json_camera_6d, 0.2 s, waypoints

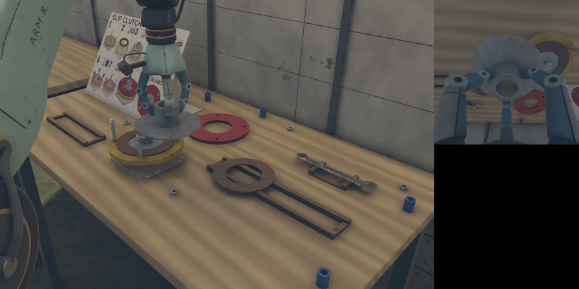R -109 -73 876, 1 88 47, -24 -45 86, 47, tips 0 -30 146, 27 16 146, -28 16 146. Base. Camera 544, 0 -88 -48
{"arm": {"position": [-0.109, -0.073, 0.876], "rotation": [-0.970, 0.120, -0.210, -0.241, -0.454, 0.857], "gripper": 0.047, "thumb": [0.000, -0.030, 0.146], "index": [0.027, 0.016, 0.146], "middle": [-0.028, 0.016, 0.146]}, "base": [0.000, 0.000, 0.000]}

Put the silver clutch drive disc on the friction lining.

{"arm": {"position": [-0.163, -0.113, 0.944], "rotation": [-0.971, 0.124, -0.207, -0.241, -0.464, 0.853], "gripper": 0.032, "thumb": [0.000, -0.004, 0.134], "index": [-0.006, -0.002, 0.127], "middle": [0.004, -0.002, 0.127]}, "base": [0.000, 0.000, 0.000]}
